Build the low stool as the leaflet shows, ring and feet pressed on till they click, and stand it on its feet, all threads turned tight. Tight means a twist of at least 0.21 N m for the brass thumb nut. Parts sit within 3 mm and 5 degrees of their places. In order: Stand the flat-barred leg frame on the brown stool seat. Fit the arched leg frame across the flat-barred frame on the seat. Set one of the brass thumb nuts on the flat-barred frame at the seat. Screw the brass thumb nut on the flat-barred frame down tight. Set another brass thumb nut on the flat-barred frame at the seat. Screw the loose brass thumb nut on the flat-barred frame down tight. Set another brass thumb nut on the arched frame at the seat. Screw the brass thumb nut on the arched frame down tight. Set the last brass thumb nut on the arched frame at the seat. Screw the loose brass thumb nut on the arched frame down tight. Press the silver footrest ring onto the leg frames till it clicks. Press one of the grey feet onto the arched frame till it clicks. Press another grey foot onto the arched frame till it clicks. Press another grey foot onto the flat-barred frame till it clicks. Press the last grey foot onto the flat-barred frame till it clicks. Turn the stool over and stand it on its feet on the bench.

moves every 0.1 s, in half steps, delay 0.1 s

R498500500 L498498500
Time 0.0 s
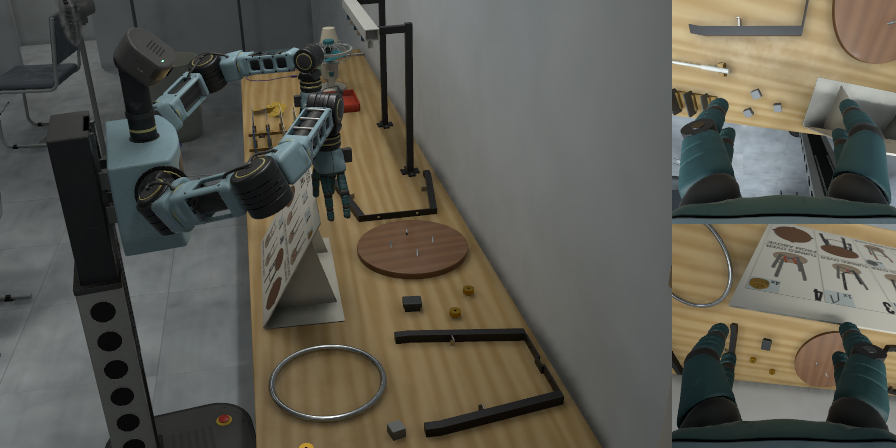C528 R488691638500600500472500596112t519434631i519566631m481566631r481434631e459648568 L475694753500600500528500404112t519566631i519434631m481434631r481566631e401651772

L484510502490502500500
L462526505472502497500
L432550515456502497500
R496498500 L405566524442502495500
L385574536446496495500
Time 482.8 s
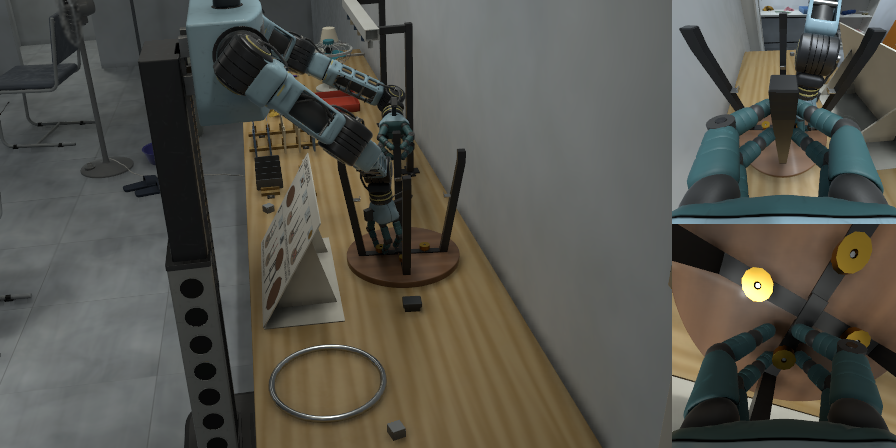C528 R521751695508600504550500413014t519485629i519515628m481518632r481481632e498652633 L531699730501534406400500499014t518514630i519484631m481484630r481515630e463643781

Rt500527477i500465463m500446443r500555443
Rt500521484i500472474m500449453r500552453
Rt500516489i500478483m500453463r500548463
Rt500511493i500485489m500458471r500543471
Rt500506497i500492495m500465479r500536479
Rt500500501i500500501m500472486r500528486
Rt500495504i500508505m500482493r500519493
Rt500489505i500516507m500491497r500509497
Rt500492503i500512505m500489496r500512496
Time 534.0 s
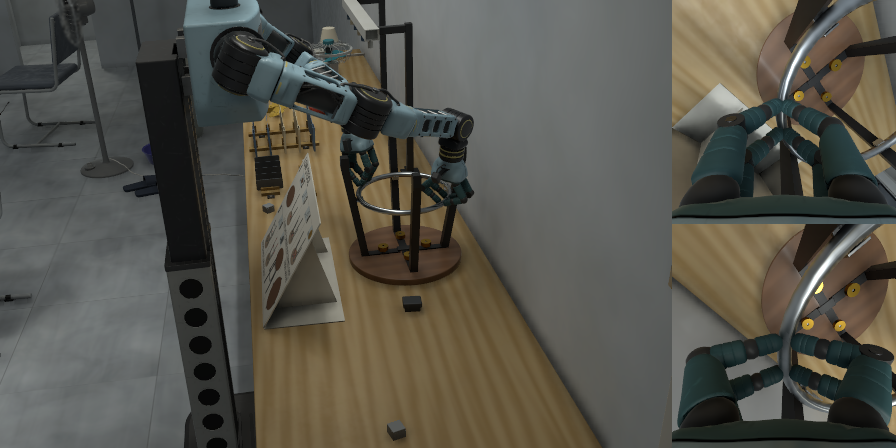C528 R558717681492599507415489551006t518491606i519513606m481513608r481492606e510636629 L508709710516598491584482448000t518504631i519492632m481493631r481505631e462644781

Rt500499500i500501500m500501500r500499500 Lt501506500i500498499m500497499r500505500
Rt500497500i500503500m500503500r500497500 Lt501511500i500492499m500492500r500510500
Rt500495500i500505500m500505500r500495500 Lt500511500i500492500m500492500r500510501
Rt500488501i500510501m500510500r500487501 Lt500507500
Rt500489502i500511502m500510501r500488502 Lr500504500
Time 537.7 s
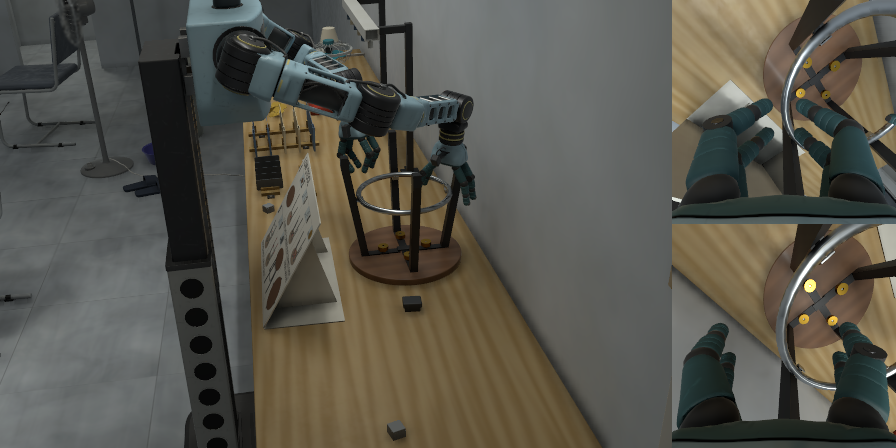C528 R557705681492600505415490552112t519434631i519566631m481566631r481434631e513632622 L507701714512599490585485450025t519521631i519479631m481480631r481520631e461641784

R460356488 L453516616488498536500i500499500
R464342480 L450528628484508534500
R467346476 L458548631481518526500
R471358475 L474566628482528516500
R478392480 L488582622488530503500
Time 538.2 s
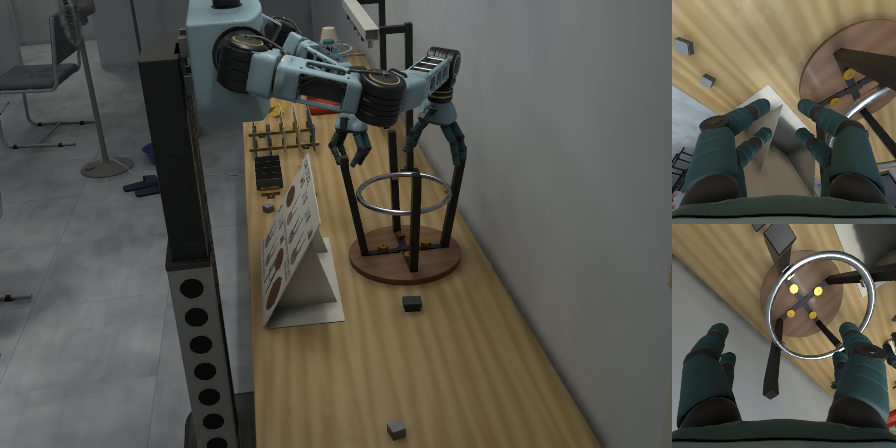C528 R550677679493600506415491552112t519434631i519566631m481566631r481434631e516622610 L498707737489598481585499447028t519522631i519478631m481478631r481522631e450632794

R487434487 L495592617499526494500
L495598615513514487500
L491596616524498483500
R496496496 L486588610532486480500
L483576601534478482500
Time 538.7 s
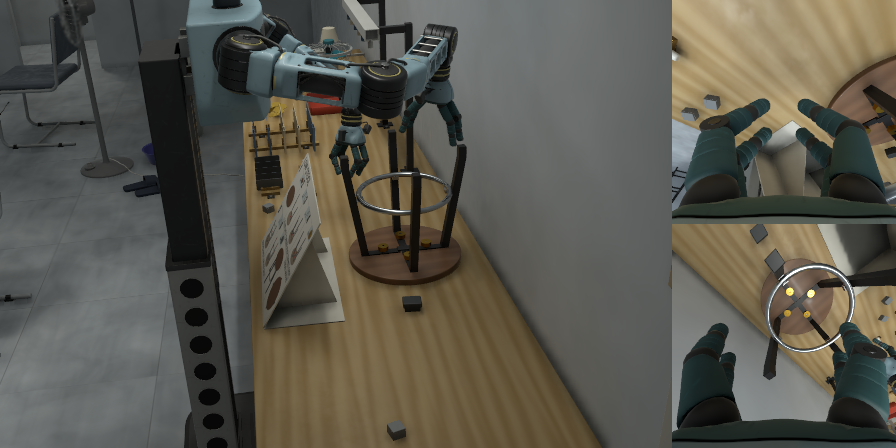C528 R549666677492600505415490552112t519434631i519566631m481566631r481434631e517617607 L497724758490598483578497438028t519522631i519478631m481478631r481522631e443631796

L484556576528478485500
L491532545519484490500
L494512519511492495500
L498502504
hold
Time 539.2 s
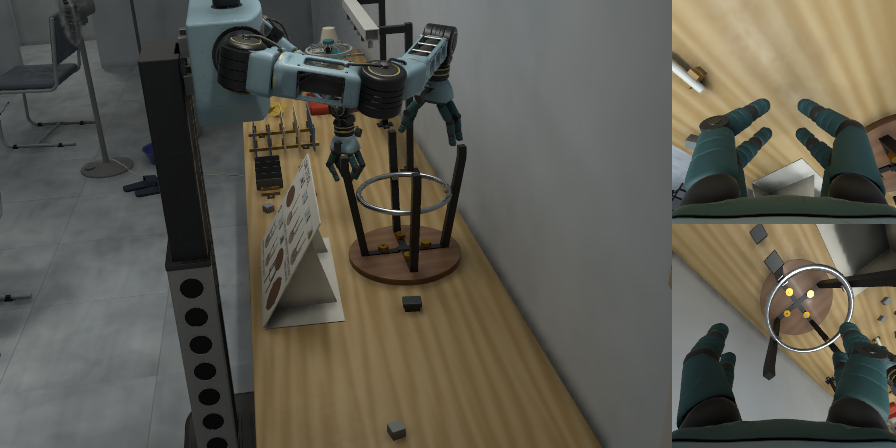C528 R548666677491600505415490552112t519434631i519566631m481566631r481434631e517617606 L495735773500600499585500448028t519522631i519478631m481478631r481522631e440631796

hold
R498498498
hold
L498498496
L500498496
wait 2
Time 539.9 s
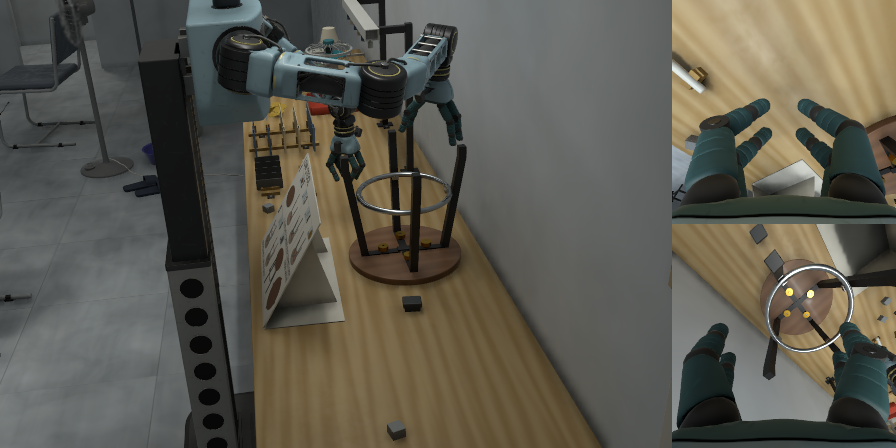C528 R548666677491600505415490552112t519434631i519566631m481566631r481434631e517617607 L495735773500600500585500448028t519522631i519478631m481478631r481522631e440631796

hold
B500499501
B500492505
B501478514
B502463524
B504451532
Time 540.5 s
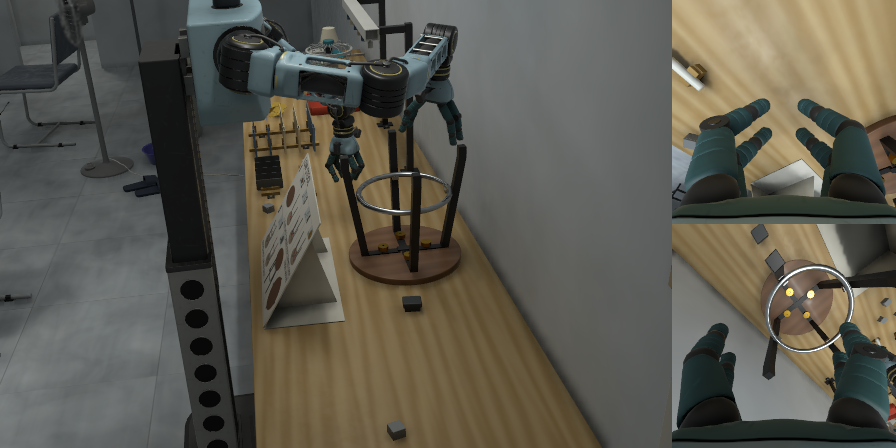C528 R549666677492600504414490551112t519434631i519566631m481566631r481434631e518617604 L494735772500600499586500449028t519522631i519478631m481478631r481522631e439632793

B504445535
R500500492502500500500 B504445535
R498500502 B503451532
B503461526
B501476516
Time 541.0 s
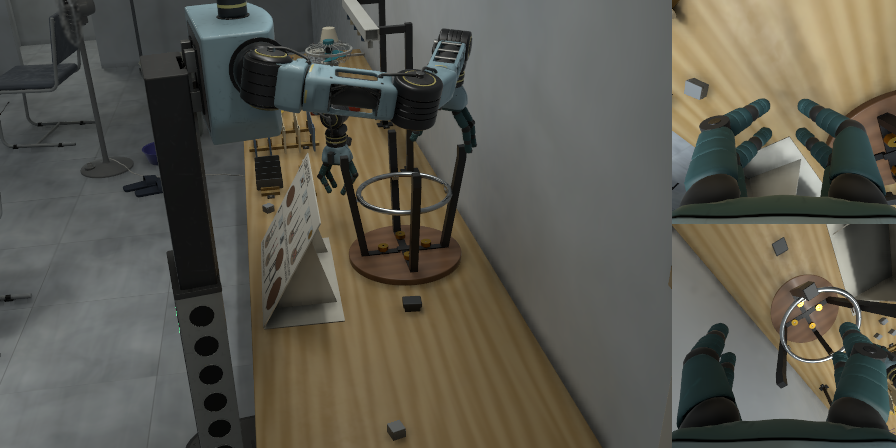C528 R555666663491599505409490540112t519434631i519566631m481566631r481434631e533617590 L489734751500600501592501460028t519522631i519478631m481478631r481522631e431632768

hold
hold
hold
hold
hold
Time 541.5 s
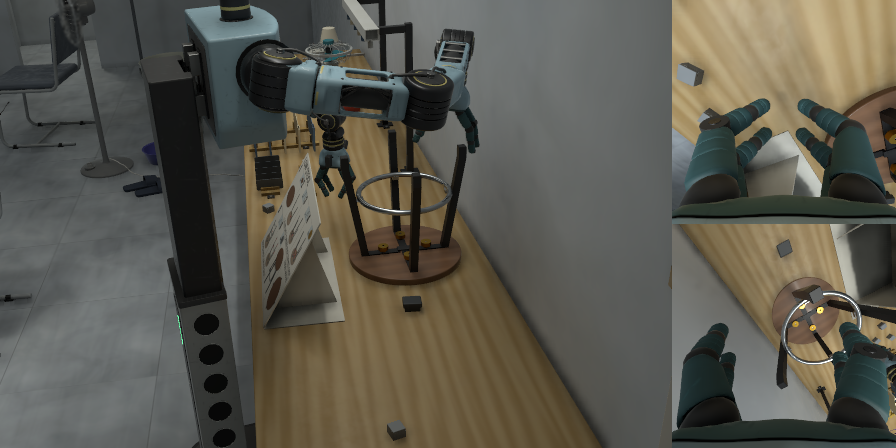C528 R556666663491600504408490537112t519434631i519566631m481566631r481434631e536617588 L488735749500600500593500463028t519522631i519478631m481478631r481522631e429631762

hold
L473510509500498498500
L442524529498492498500
L409538551498480500500
L390542564496470502500
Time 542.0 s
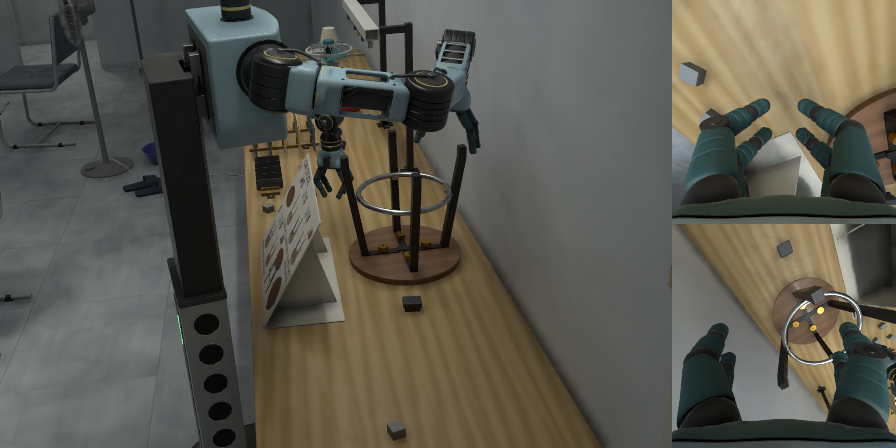C528 R556666662491599504408490537112t519434631i519566631m481566631r481434631e536617587 L485736750500600500593500464028t519522631i519478631m481478631r481522631e428631762

L380544572498464504500
L380542574500464504500
L388538568504470502500
L403534559506478498500
L434522538
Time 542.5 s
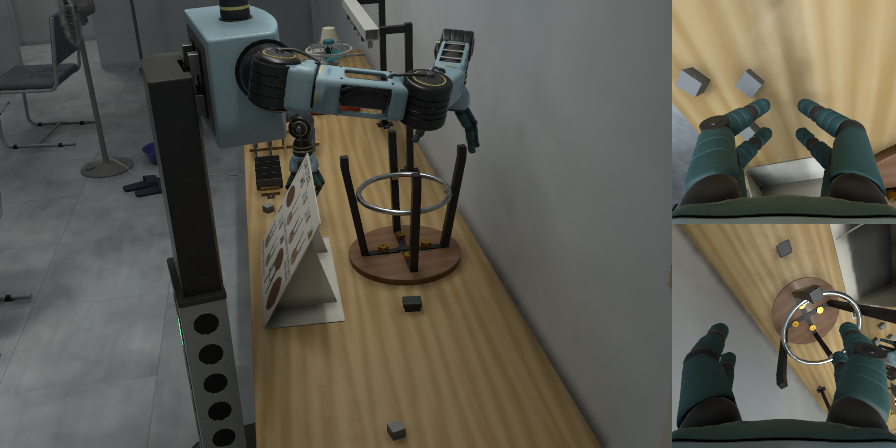C528 R556666662491599504408490537112t519434631i519566631m481566631r481434631e536617587 L463745763499600498599501485028t519522631i519478631m481478631r481522631e420626763

L463512522
hold
hold
hold
hold
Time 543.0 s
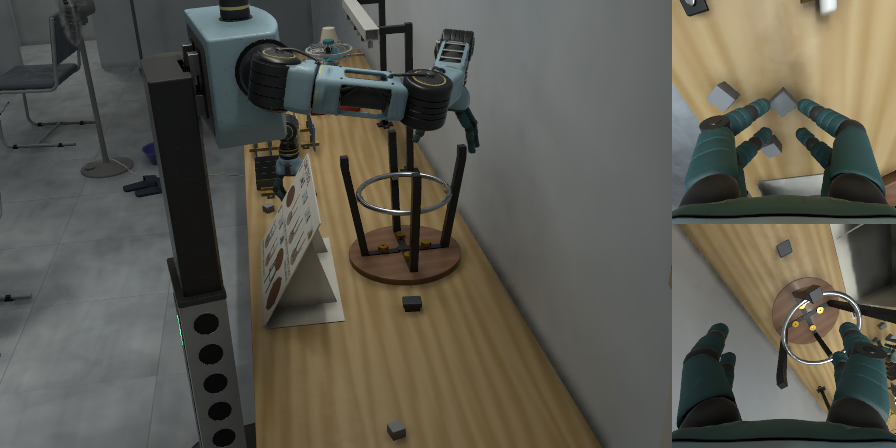C528 R556666662491599504408490537112t519434631i519566631m481566631r481434631e536617587 L454748769500600500600500490028t519522631i519478631m481478631r481522631e418626763

L498516504500502500500
L495532510i500501500m500501500
L495546510500502500500t500494498i500509497m500509497r500491497
L498548506t500495500i500505500m500505500r500496500
L498534502i500505500m500505500r500496500
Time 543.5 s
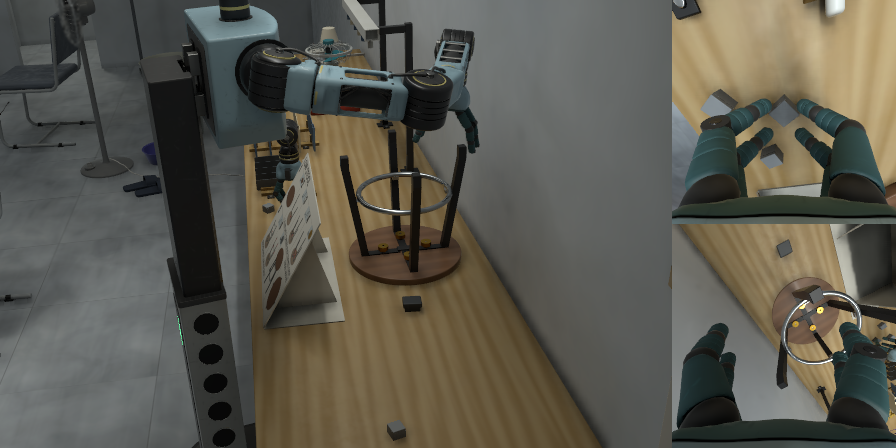C528 R556666662491599504408490537112t519434631i519566631m481566631r481434631e536617587 L454753770500600500599500489021t519519630i519481630m481482630r481519630e419629762

Lt500497501i500503501m500502501r500498501
Lt500496501i500504501m500504501r500497501
Lt500495500i500504500m500504500r500496500
Lt500495500i500505500m500505500r500496500
Lt500494500i500505500m500505500r500495500
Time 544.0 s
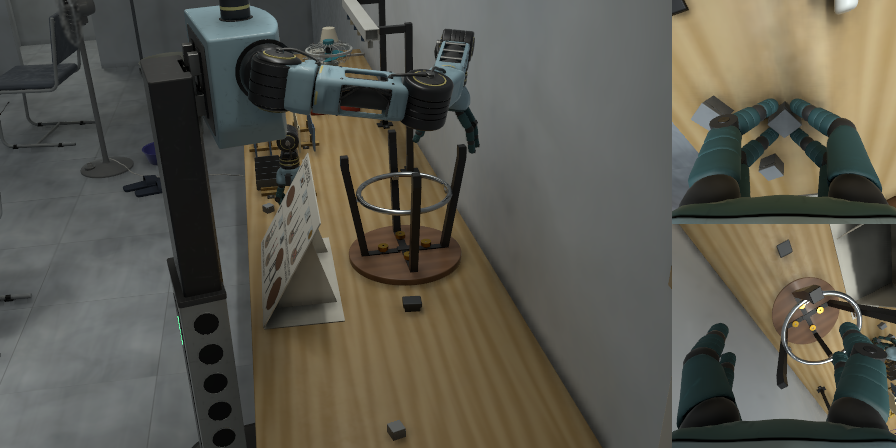C528 R556666662491599504408490537112t519434631i519566631m481566631r481434631e536617587 L454757771500600500599500489010t519513631i519487631m481487631r481514631e421633760

Lt500495500i500505500m500505500
Lt500495500i500505500m500505500r500496500
Lt500496498i500506497m500506497r500495498
Lt500489494i500518491m500517491r500483492
Lt500482489i500527483m500527483r500473484
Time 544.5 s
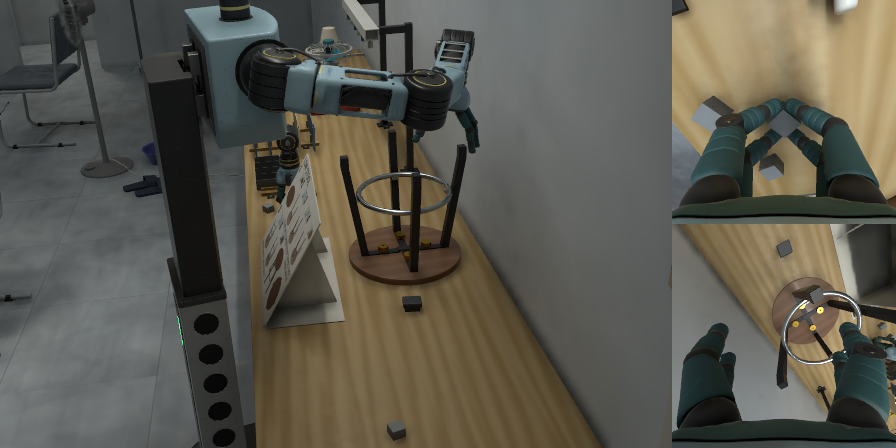C528 R556666662491599504408490537112t519434631i519566631m481566631r481434631e536617587 L454757771500600500599500489001t519508631i519491631m481491631r481511631e421633760

R496502492t500506500i500494500m500494500r500506500 Lt500481488i500529481m500528481r500471481
R492516466506498506500t500512500i500488500m500488500r500512500 L500492496t499482490r500472483
R484534433511496513500t500512500i500488500r500512500 L500482496t499483491m500527483
R478554397517494521500t500511500i500489500m500489500r500511500 L500462496t499484491
R471568372521492525500t500511500i500489500m500489500r500511500 L498450496r500473483
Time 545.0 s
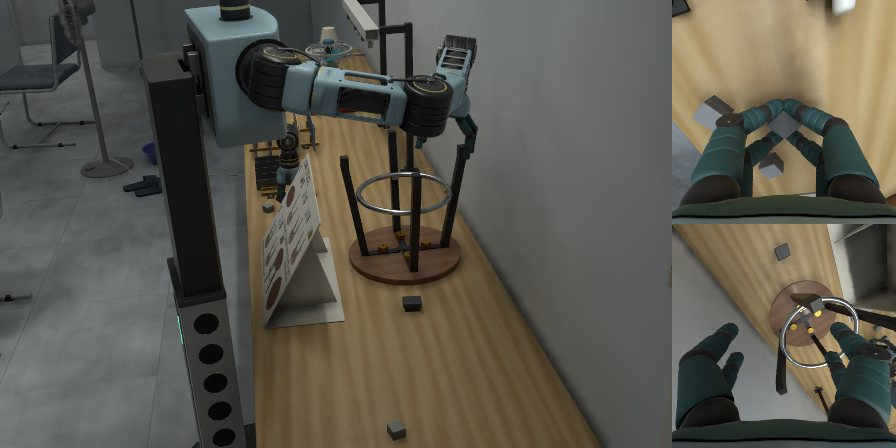C528 R555669657487599507408485536093t519446631i519555631m481555631r481445631e536619583 L454755771500600500599500489000t519506629i519493630m481493630r481509630e421632761

R468576360520494529500t500512500i500489500m500489500r500511500 L498456498
R466580358518498529500t500511500i500489500m500489500r500511500
R466582360512502529500t500511500i500489500m500489500r500511500
R466584362509508527500t500512500i500489500m500489500r500511500
R464586362503512522500t500512500i500489500m500489500r500511500
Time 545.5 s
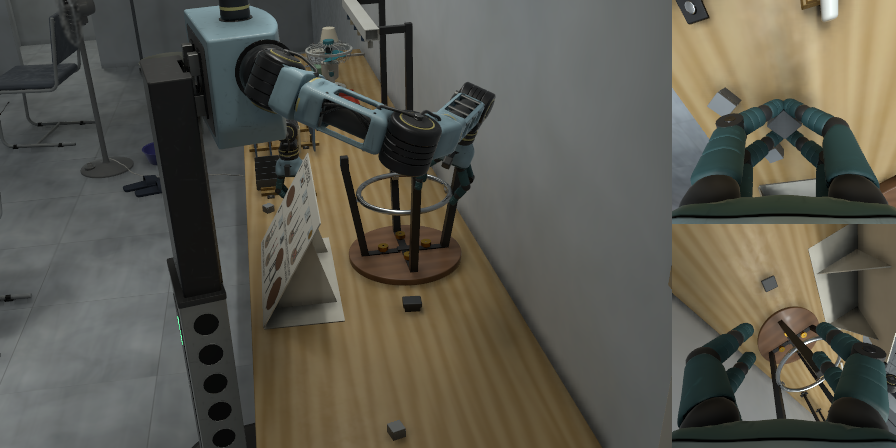C528 R548685630469593519412464531061t519462631i519540632m481540632r481460631e527626557 L454749771500600500599500489000t519506629i519493630m481493630r481509630e419627762

R464586362497514518500t500512500i500488500m500488500r500512500 L498498498
R462586362489516511500t500505500i500488500m500488500r500512500
R462586362486516505500t500506500i500494500m500493500r500507500
R461586364482516499500i500494499m500494499r500506499
R461586364482512493500t500504499i500495499m500495499r500505499
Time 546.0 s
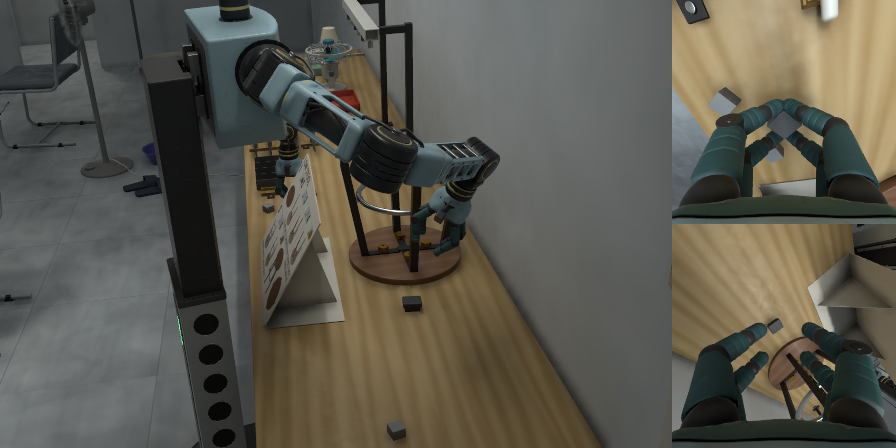C528 R541702603462590520419457541034t519476631i519526632m481526632r481474632e515626540 L454749771500600500599500489000t519506629i519493630m481493630r481509630e419627762

R461584364481508487500t500510497i500484495m500484495r500516495
R461582364483504483500t500505499i500493499m500493499r500507499
R462580362483500481500t500498501i500501501m500501501r500499501
R462580362485496479500i500506502m500506502
R462580362487494477500t500496501
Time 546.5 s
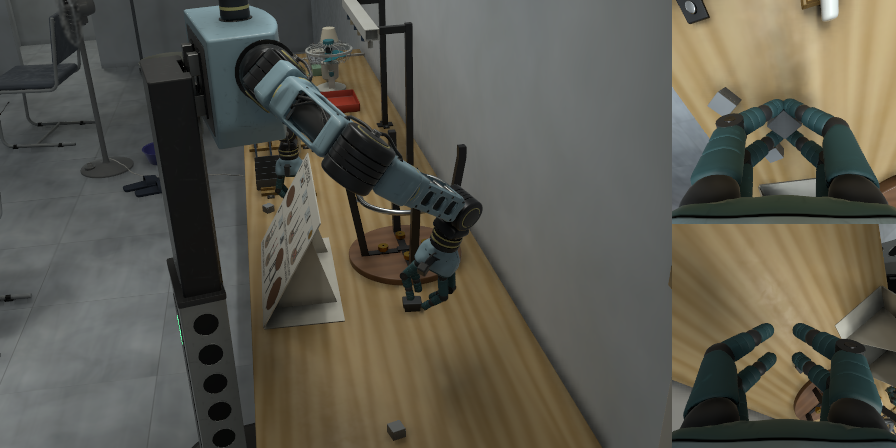C528 R534719576471595511418470549021t519481631i519518630m481518630r481482630e505621530 L454749771500600500599500489000t519506629i519493630m481493630r481509630e419627762

R462578362489490475500
R460578360491488475500
R460576360493486476500r500499500
R462576358493486476500
R462576360495484476500
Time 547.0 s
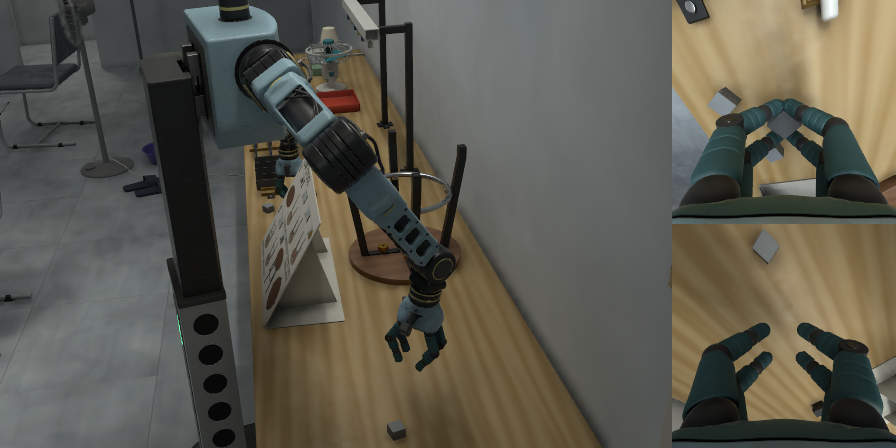C528 R528734551485599504412484545027t519478631i519521631m481522631r481479631e498618526 L454749770500600500599500489000t519506629i519493630m481493630r481509630e419627762

R465570370495484478500
R470558388497486480500 Lt498484492i501528482m501527483r501472482
R480538425497490486500
R488520457
hold
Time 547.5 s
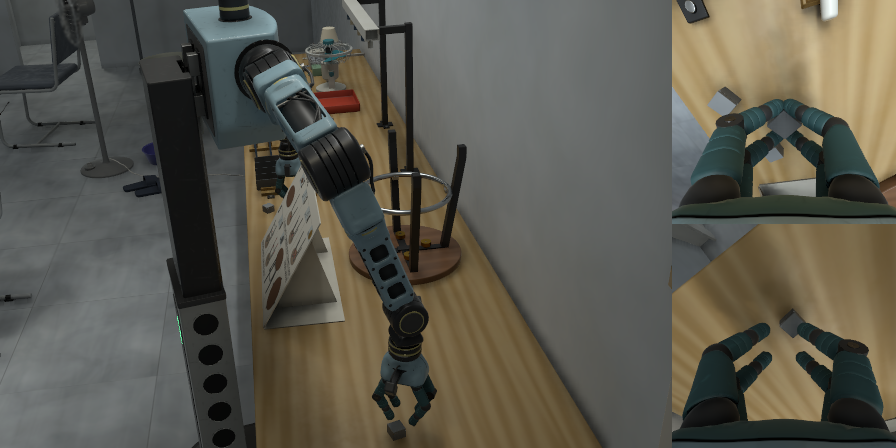C528 R521748526499600501407499536027t519478631i519522631m481522631r481478631e495621525 L454749770500600500599500489000t519506630i519493630m481493630r481509630e419627762

hold
hold
hold
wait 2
R500500504 L498500504
hold
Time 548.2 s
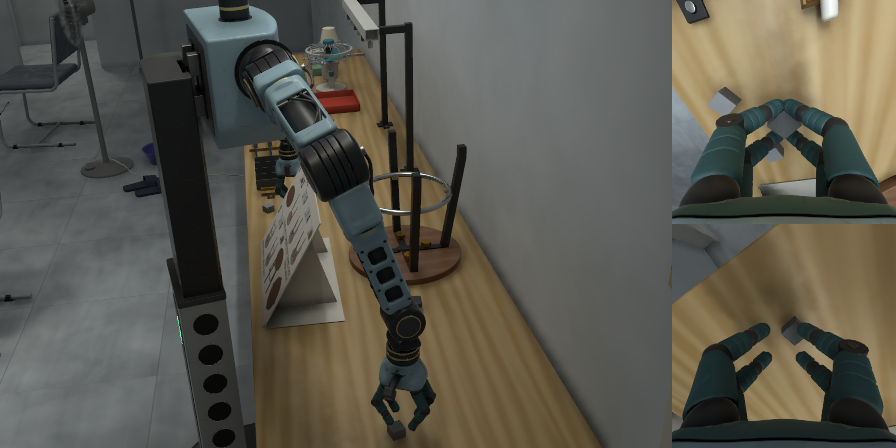C528 R521748525500600500406500535027t519478631i519522631m481522631r481478631e495621525 L454749770500600500599500489000t519506630i519493630m481493630r481509630e419627762

hold
hold
hold
R486506505
R475514511500502498500
R473526511
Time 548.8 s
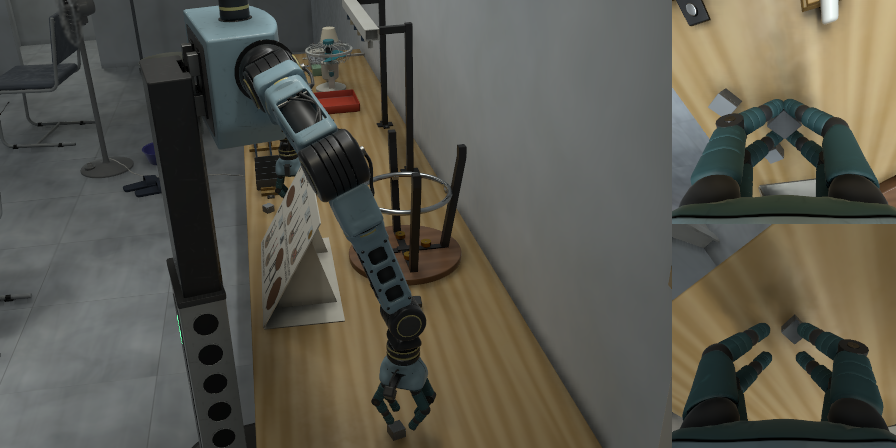C528 R521748525500600500406500535027t519478631i519522631m481522631r481478631e495622525 L454749771500600500599500489000t519506630i519493630m481493630r481509630e419627762

R482536507t500501500r500501500
R490538503t500506498i500492498m500492498r500509497
R496536502t500505500i500496500m500496500r500505500
R498524500t500505500i500496500m500496500r500505500
Rt500503501i500497501m500497501r500503501
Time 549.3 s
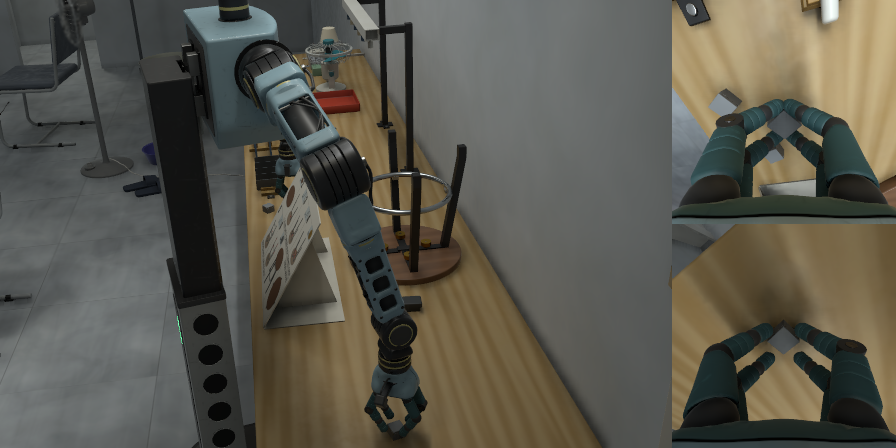C528 R518755527500600500407500536019t519482630i519518630m481518630r481483630e495627527 L454749771500600500599500489000t519506630i519493630m481493630r481509630e419627762

Rt500504501i500496501m500496501r500504501
Rt500505500i500496500m500496500r500504500
Rt500505500i500495500m500495500r500505500
Rt500506500i500495500m500495500r500505500
Rt500505500i500495500m500495500r500505500
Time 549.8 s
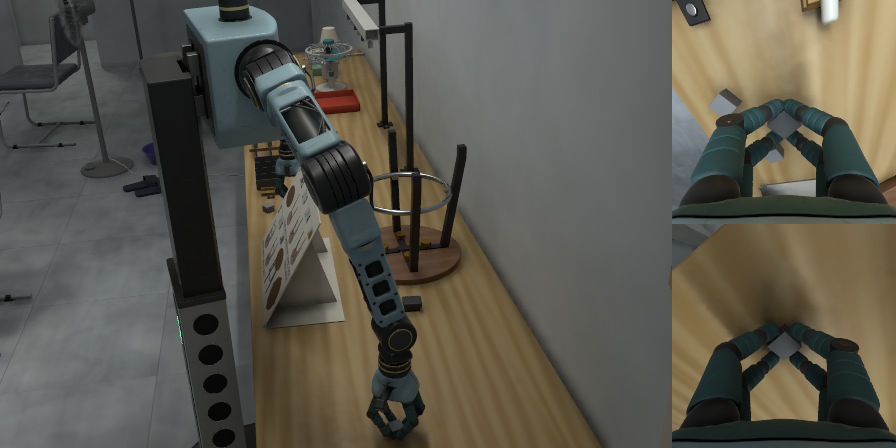C528 R518756527501600500407500536009t519488631i519513631m481513631r481488631e496628528 L454749771500600500599500489000t519506630i519493630m481493630r481509630e419627762

Rt500506500i500495500m500495500r500505500 Li501528482m501526483r501472482
Rt500505498i500493497m500493497r500507497
Rt500512493i500482490m500482490r500518490
Rt500518488i500472482m500472482r500528482
Rt500518489i500471481m500470481r500529481 L502496498
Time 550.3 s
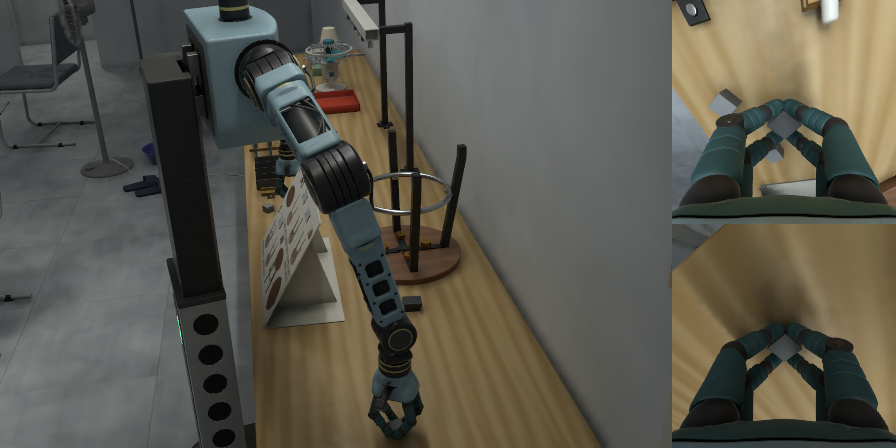C528 R518756527501600500407500536000t519494631i519509631m481509631r481492631e496628528 L454749771500600500599500489000t519506630i519493630m481493630r481509630e419627762

R498492498t499515491 L523474491498494498500
R498482498i500474483m500472482 L547448481498488496500
R500464500i500474484 L574418472496480494500
R500452500t498514492 L592398465494476494500
R500458500 L602386464492474496500
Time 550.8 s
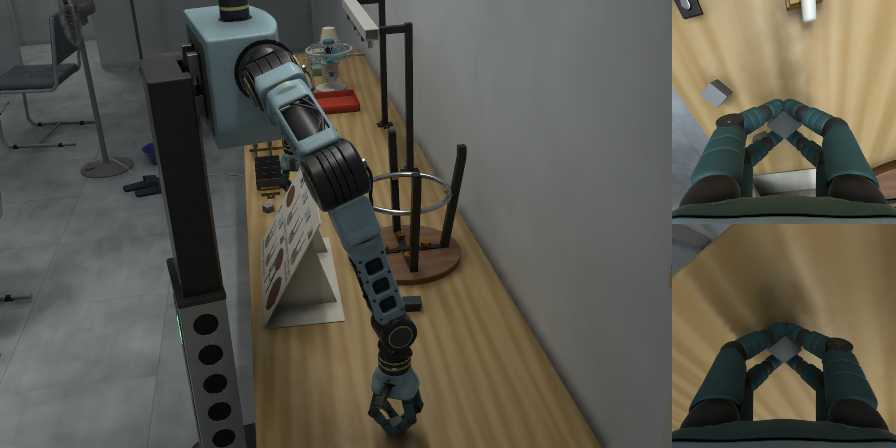C528 R518754527501600500407500536000t520496629i519507629m481508630r481492630e495626527 L460743769501600499600499494000t519506630i519493630m481493630r481509630e418623763

L606382462490474497500
L608380464488474497500i501528481m501526483r501472481
L608378468486474499500i501528481m501526483r501472481
L610378470484474501500i501528481m501526483r501472481
Rt498513493i501474483m501472482r501528481 L610378470482474503500t499484492i501528482m501526483r501472482
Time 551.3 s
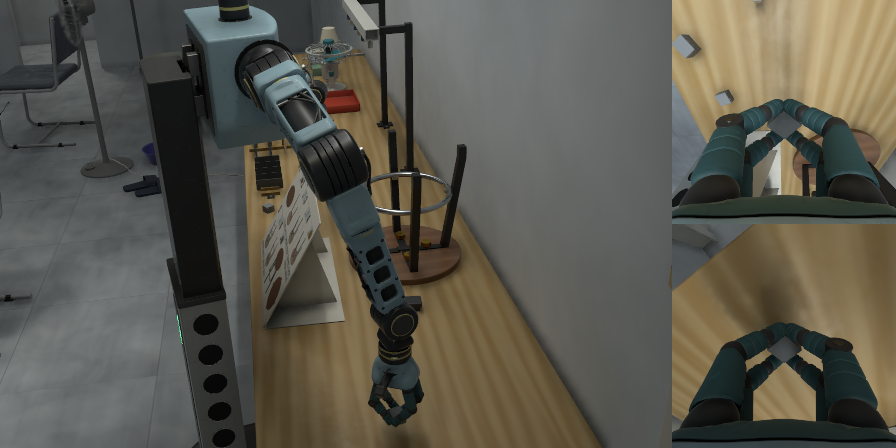C528 R518749527501600500407500536000t520496629i519507630m481508630r481492630e495621525 L481720762504600494599496512000t519506630i519493630m481493630r481509630e419617765

L612378472480476507500i501528482m501526483r501472482
L612380474477476509500i501528482m501526484r501472482
L616380474477476511500i501528482m501526484r501472482e584530497
L616384470475476515500i501528481m501526483r501472481e603528492
L620388465477476517500i501528481m501526483r501472481
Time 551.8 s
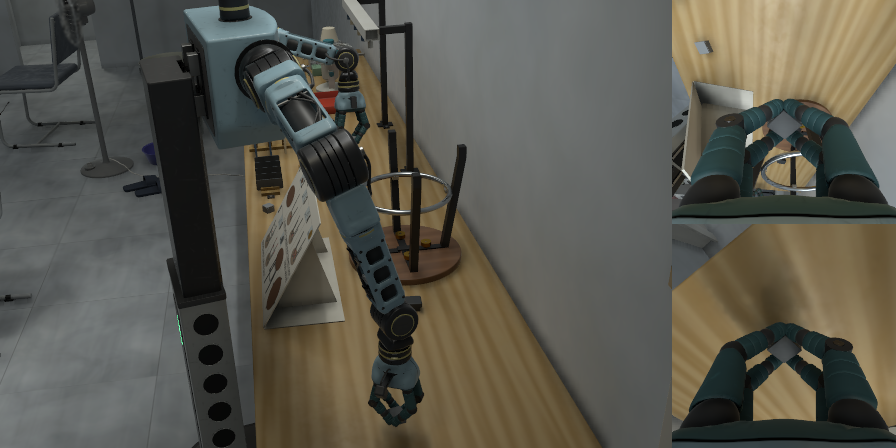C528 R518749527501600500407500536000t520496629i519507629m481508630r481492630e495621525 L503696756502598482595504529000t519506630i519493630m481493630r481509630e429621765

Ri501475484m501472481r501529480 L623396457479478519500i501528481m501526483r501472481
L623406445485476519500i501528482m501526484r501472482
L624418429489476519500i501528482m501526484r501472482
Ri501475485m501472482r501529481 L621432413497474518500i501528481m501526483r501472481
Ri501475484m501472481r501529480 L618446398505474514500i501528481m501526483r501472481
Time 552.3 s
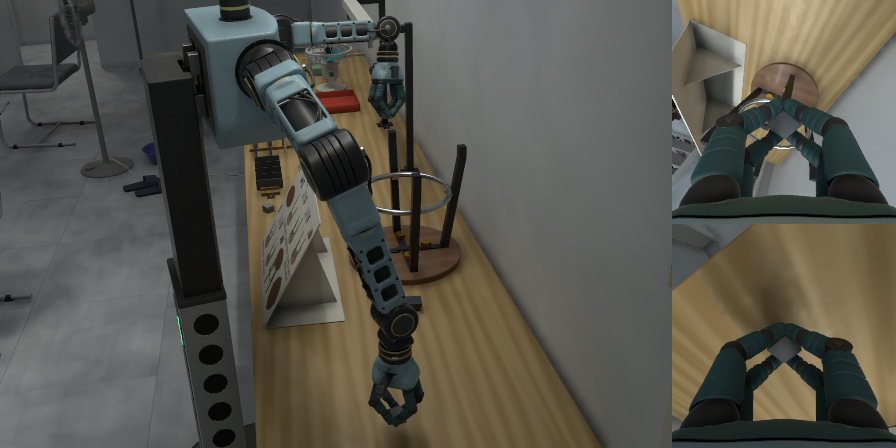C528 R518749527501600500407500536000t520496629i519506629m481508630r481492630e495621525 L528676747494595468588520543000t519506630i519493630m481493630r481509630e455625760

Rt497513493i501475484m501472481r501529480 L610462386513472511500i501528481m501526483r501472481
R496498500i501475484m501472481r501529480 L605474376520472507500i501528482m501526484r501472482
Ri501475485m501472481r501529480 L599484369526472501500i501528482m501526484r501472482
Ri501475485m501472481r501529480 L594490365530472498500i501528481m501526483r501472481
Ri502475485m501472481r501529480 L590496361532472494500i501528481m501526483r501472481
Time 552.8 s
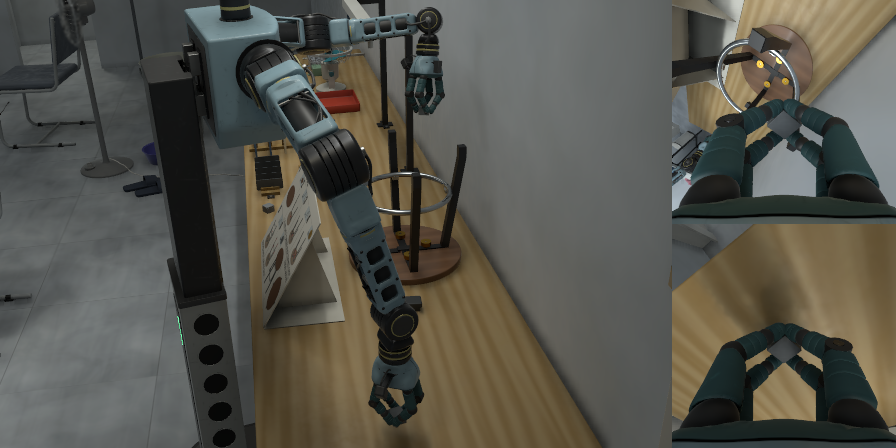C528 R518749527501600500407500536000t519495629i519506629m481508630r481492630e495621525 L551668725491596474576523561000t519506630i519493630m481493630r481509630e479622745

Ri502475484m502472481r501529480 L586500360534472492500i501528481m501526483r501472481
Ri502475484m502472481r502529480 L577502370533474490500i501528482m501526484r501472482
Ri502475484m502472481r502529480 L564504387529478490500i501528482m501526484r501472482
Ri502475484m502472481r502529480 L540504424521484491500i501528481m501526483r501472481
Ri502475484m502472481r502529480 L518502461i501528481m502526483r501472481
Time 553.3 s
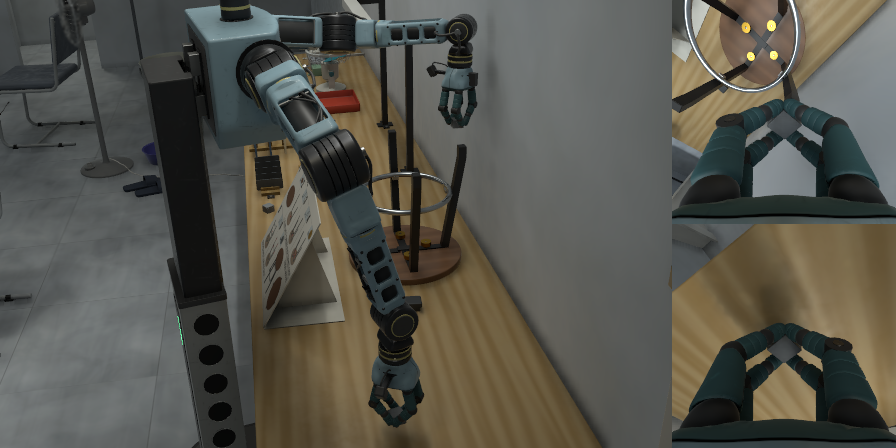C528 R518749527500600500407500536000t519495629i519507630m481508630r481492630e495621525 L568668698497600495564506577000t519506630i519493630m481493630r481509630e495616721

Ri502475484m502472481r502529479 Li501528481m502526483r501472481
Ri502475484m502472481r502529480 Li501528482m502526484r501472482
Ri502475484m502472481r502529480 Li502528482m502526484r501472482
Ri502475484m502472481r502529480 L496500502500500498500i502528481m502526483r502472481
Ri502475484m502472481r502529480 Li502528481m502526483r502472481
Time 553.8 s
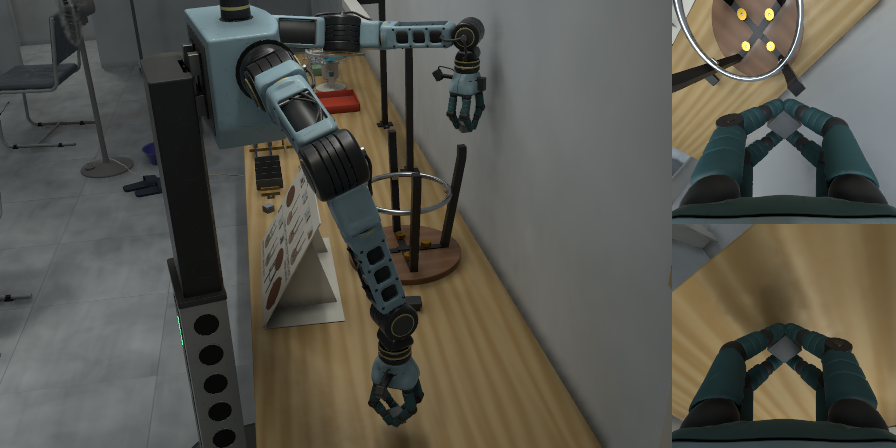C528 R518749527501600500407500536000t519495629i519507630m481508630r481493630e495621525 L571669694499600500561500579000t519506630i519493630m481493630r481509630e497615714

Rt498514493i502475484m502472481r502529480 Li502528481m502526483r502472481
Ri502475484m502472481r502529480 Li502528481m502526483r502472481
Ri502475484m502472481r502529480 Li502528481m502526483r502472481
Ri502475485m502472481r502529480 Li502528481m502526483r502472481
Ri502475485m502472481r502529480 Li502528481m502526483r502472481
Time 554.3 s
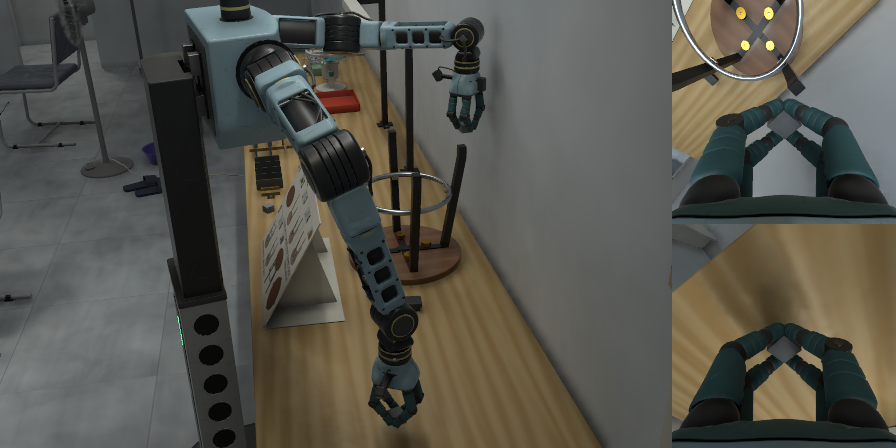C528 R518749527500600500407500536000t519494630i519507630m481508630r481493630e494621525 L571669694500600500561500579000t519506630i519493630m481493630r481509630e497615715

Ri502475485m502472482r502529480 Li502528481m502526483r502472481
Ri502475485m502472482r502529480 Li502528481m502526483r502472481
Ri502476485m502472482r502529480 L494498502i502528481m502526483r502472481
Ri502476485m502472482r502529480 Li502528481m502526483r502472481
Ri502476485m502472482r502529480 Li502528481m502526483r502472481
Ri502476485m502472482r502529480 Li502528481m502526483r502472481
Ri502476485m502472482r502529480 Li502528481m502526483r502472481
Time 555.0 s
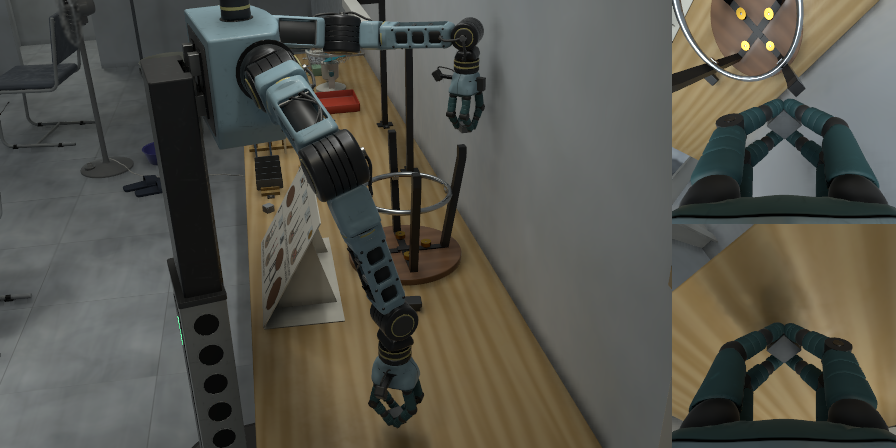C528 R518749527500600500407500536000t519494630i519507630m481508630r481493630e495621525 L571669694500600500561500579000t519506630i519493630m481493630r481509630e497615715

Ri502476485m502472481r502529480 Li502528481m502526483r502472481
Ri502476485m502472481r502529480 Li502528481m502526483r502472481
Ri502476485m502472481r502529480 L496504506500502500500t498475483i501539466m501538468r501460466
Ri502476485m502472482r502529480 L493516516t498466471i501546446m501546448r501454446
Rt498516491i502476485m502472482r502529480 L491530526498504500500t498466471i501546445m501546447r501453445
Ri502476485m502472482r502529480 L490542534i501546445r501454445
Ri502476485m502472482r502529480 L490546536t498467473i501546444m501546446r501454445
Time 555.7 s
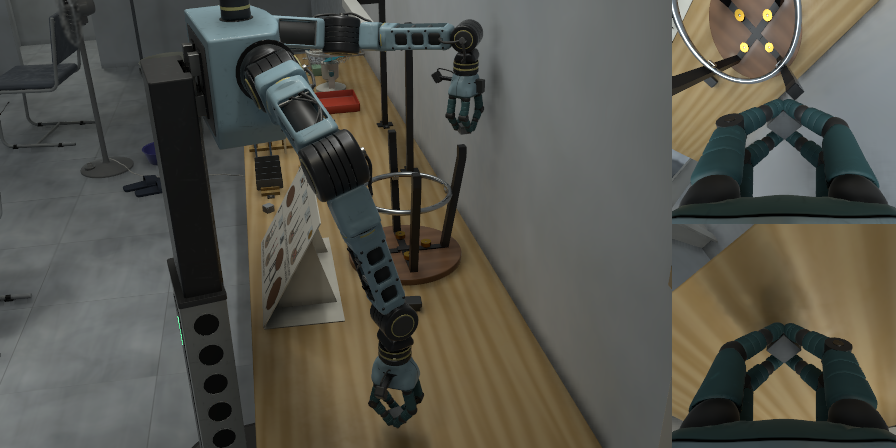C528 R518749527500600500407500536000t519494630i519507630m481507630r481493630e495621525 L571671695500600500562500579000t519504629i519494629m481494630r481508629e497616716

Ri502476485m502472482r502529480 L490546532498502500500i501546444m501546446r501454445
Ri502476485m502472482r502529480 L493538524
R496498502i502476485m502472482r502529480 L493532514500502498500
Ri502476485m502472482r502529480 L496526508
Ri502476485m502472482r502529480 L496520502
